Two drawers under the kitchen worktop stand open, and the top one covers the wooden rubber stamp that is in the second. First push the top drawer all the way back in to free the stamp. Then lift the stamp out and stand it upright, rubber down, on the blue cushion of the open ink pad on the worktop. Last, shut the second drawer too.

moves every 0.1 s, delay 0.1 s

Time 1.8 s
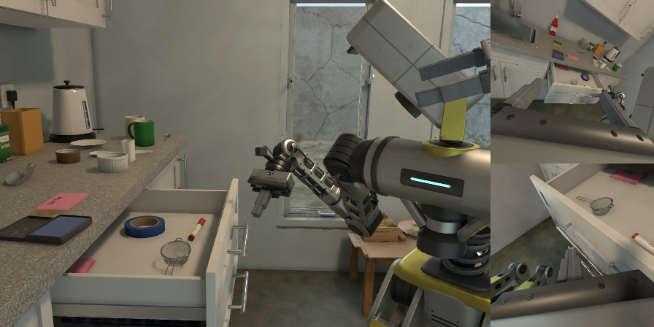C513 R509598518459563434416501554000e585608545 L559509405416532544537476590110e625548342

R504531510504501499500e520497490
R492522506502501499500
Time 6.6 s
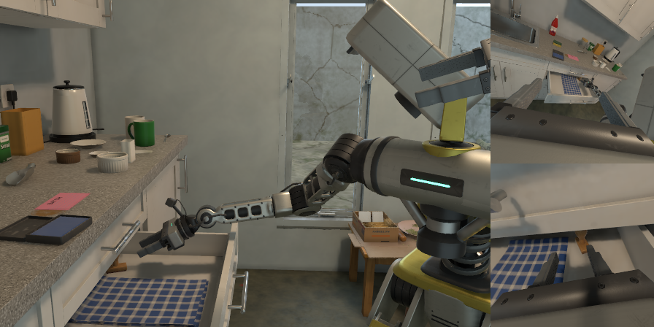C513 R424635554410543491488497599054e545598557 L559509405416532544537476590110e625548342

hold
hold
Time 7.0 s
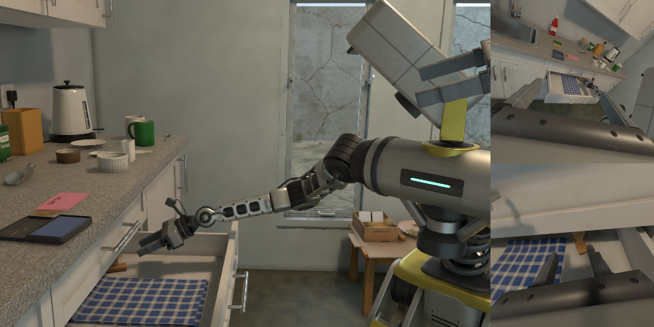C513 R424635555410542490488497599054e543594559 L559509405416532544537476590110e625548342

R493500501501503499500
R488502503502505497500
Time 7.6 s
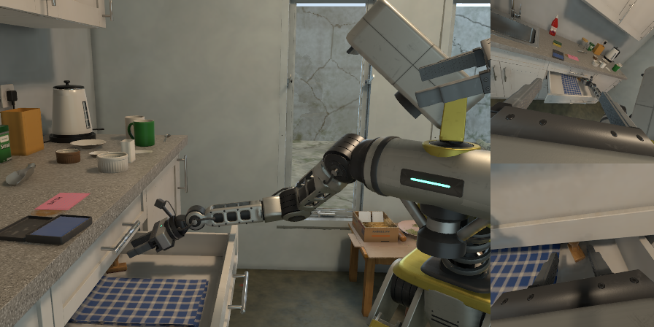C513 R416637557411545500497492600054e537600553 L559509405416532544537476590110e625548342

R479506502499502509500
R480506501498501510500
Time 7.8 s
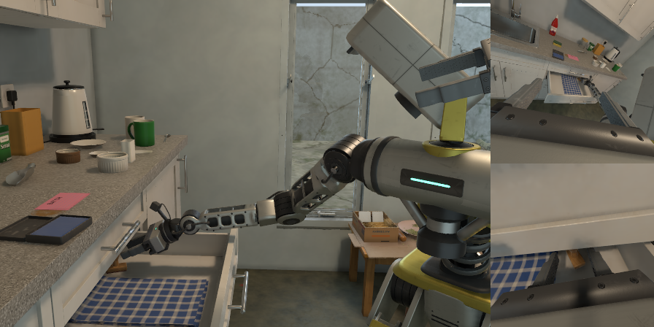C513 R411638557408540503499492600054e533602550 L559509405416532543537476590110e625548342

R482503502497501511500
R484503502496502510500
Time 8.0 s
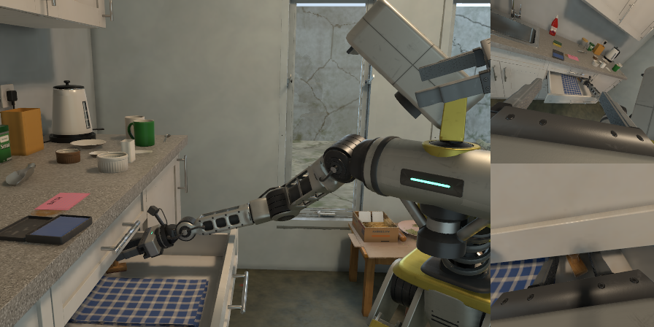C513 R407639557406533502500494600054e528599550 L559509405416532543537476590110e625548342

R486501504496502508500
R489500502497502506500
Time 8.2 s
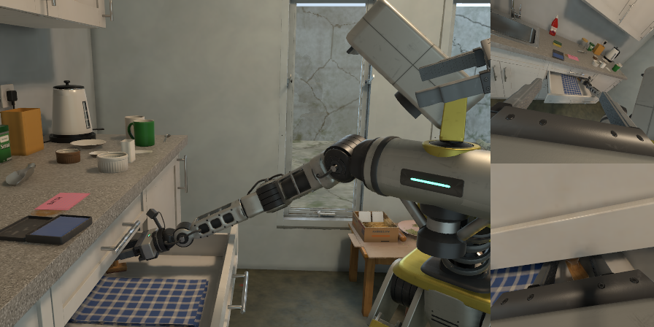C513 R404640558404526503502497600054e522593550 L559509405416532543537476590110e626548342

R494499501498501504500
R498501500
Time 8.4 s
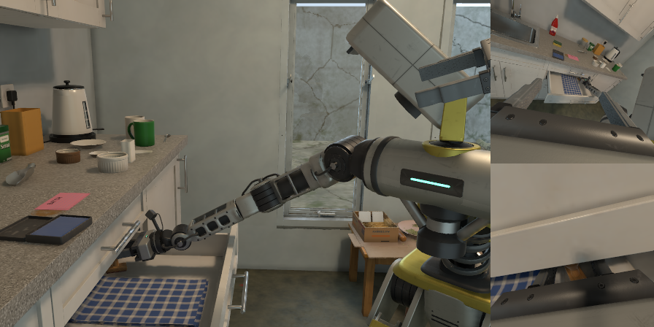C513 R402639559403522504504500600054e518592548 L559509405416532543537476590110e625548342

R499501500500500500500
hold
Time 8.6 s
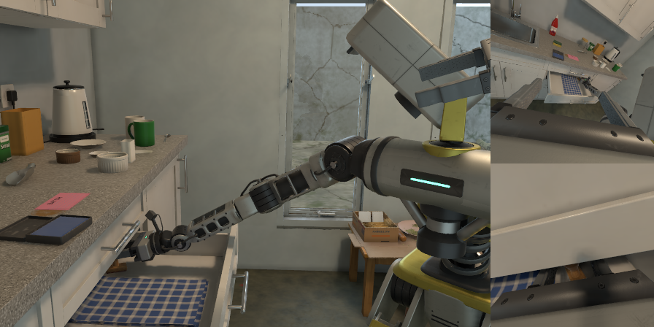C513 R401639559402521503504500600054e517592547 L559509405416532543537476590110e625548342

R500501500
R500500500500500500460
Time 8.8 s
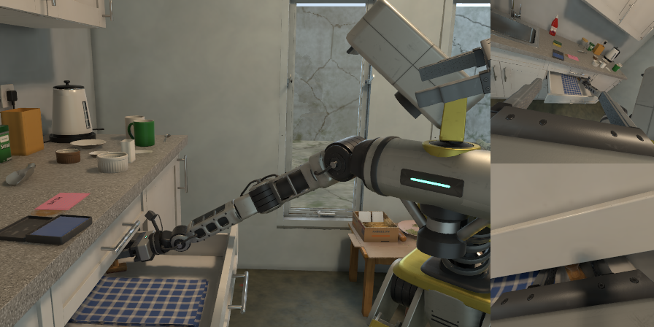C513 R401639559402522504504500600054e517592547 L559509405416532544537476590110e625548342

R500500500500500500460
R500500500500500500460
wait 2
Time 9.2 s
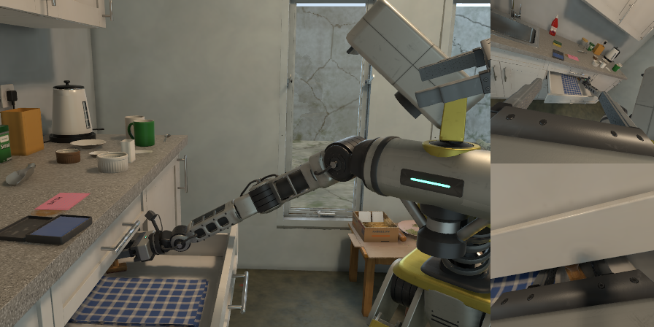C513 R401640559402522504504500600054e517592546 L559509405416532544537476590110e625548342

R500500500500500500460
R500500500500500500490
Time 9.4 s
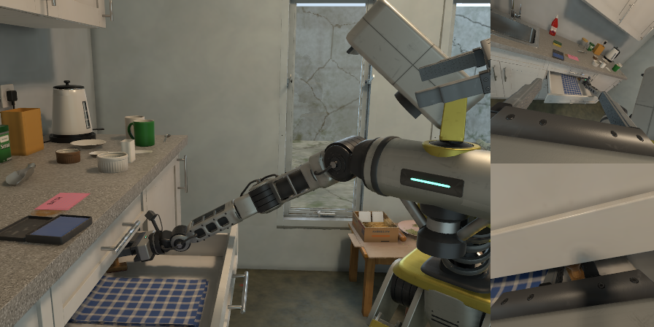C513 R401640559402522504504500600029e517592546 L559509405416532544537476590110e625548342

R500500500500500500490
R500500500500500500490
R501500500
R503499500
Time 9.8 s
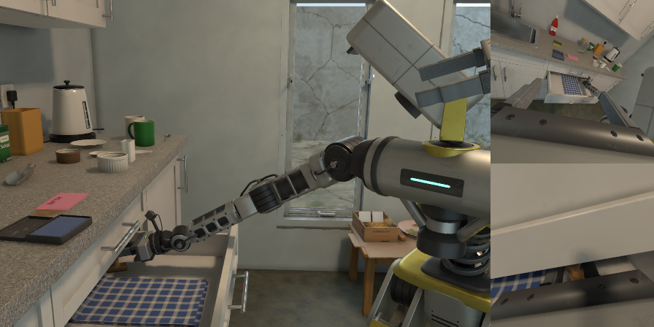C513 R401640559402522504504500600029e517592547 L559509405416532544537476590110e625548342

R508498499500499498500
R513496498500498496500
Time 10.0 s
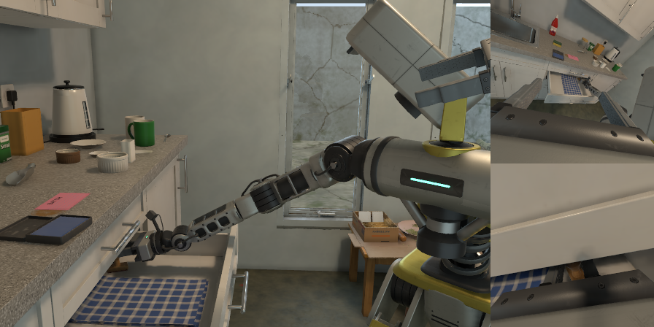C513 R402639559403522504504500600029e517592547 L559509405416532544537476590110e625548342

R520495497500496494500
R527495496501494492500
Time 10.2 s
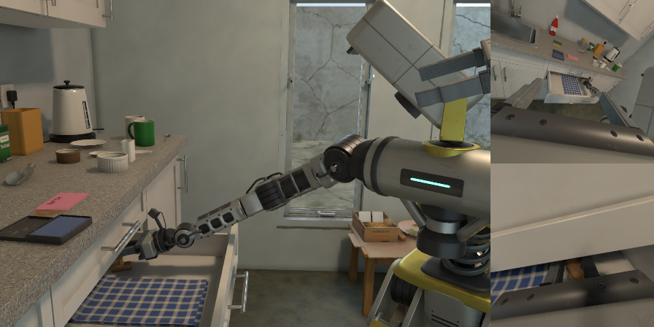C513 R405638558403526502502500600029e521591550 L559509405416532544537476590110e625548342

R533492491501491492500
R536487484501489494500
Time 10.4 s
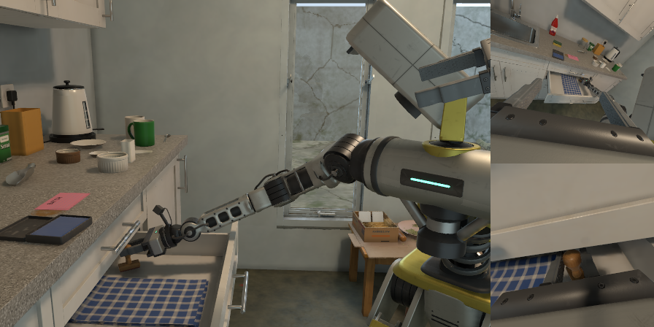C513 R412638557405532497497499600029e527590555 L559509405416532544537476590110e625548342

R534482473500488499500
R531478464499488504500
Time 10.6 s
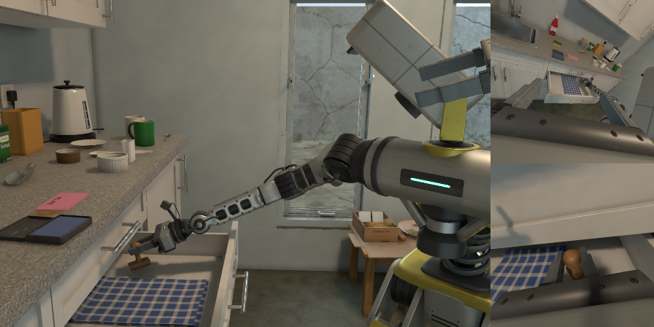C513 R419634553407535490488499599029e535587561 L559509405416532544537476590110e625548342

R526476455497489506500
R522476451496489505500
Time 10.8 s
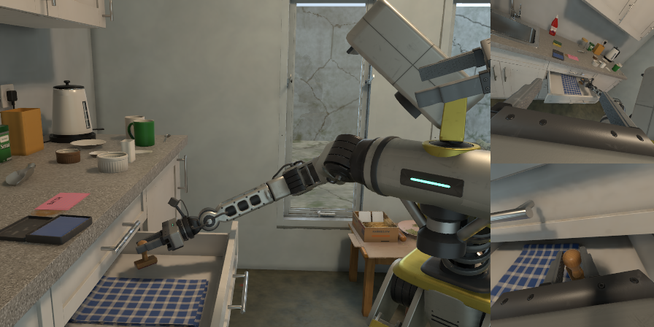C513 R426629545407532481480499598029e541584564 L559509405416532544537476590110e625548342

R519475448496490505500e521518495
R518476447495491504500e519525489
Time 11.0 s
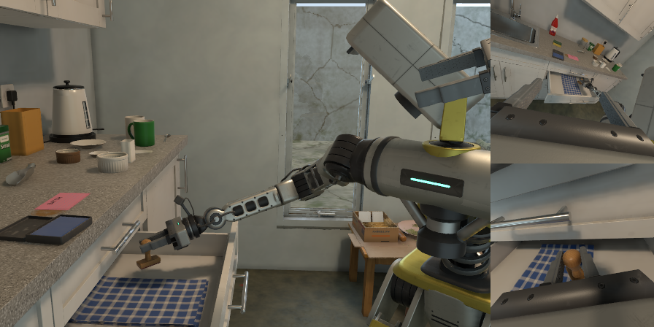C513 R430624535408528473472501596029e547588564 L559509405416532544537476590110e625548342

R517476448494492503500e517531482
R517476448494492501500e512529480
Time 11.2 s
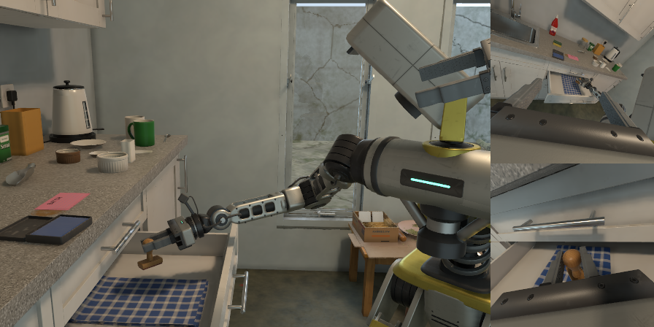C513 R434619524409525467467503594029e552594562 L559509405416532544537476590110e625548342

R516475449495493501500
R515474450495493500500
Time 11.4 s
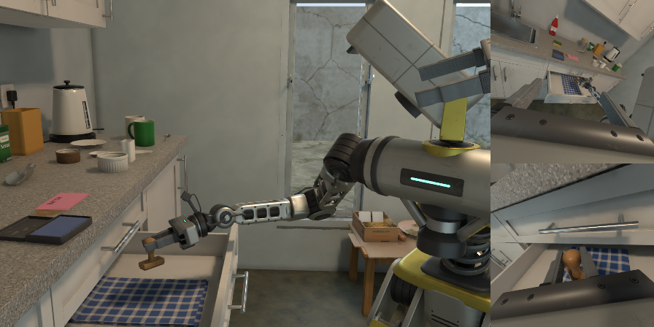C513 R437614513411523461462507592029e555601557 L559509405416532544537476590110e625548342

R514473450494493500500
R514472451494494500500
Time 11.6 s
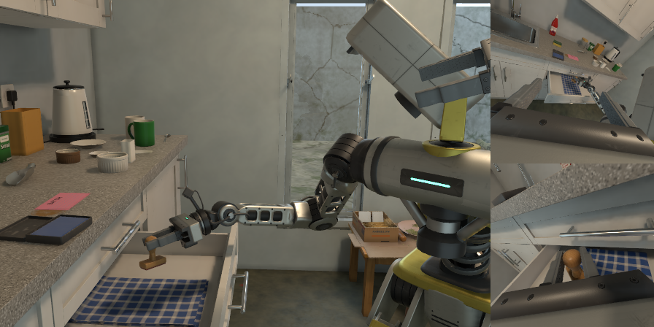C513 R440608502413521456457510590029e556606552 L559509405416532543537476590110e625548342

R512470452495494499500
R510468453495494499500e482512481
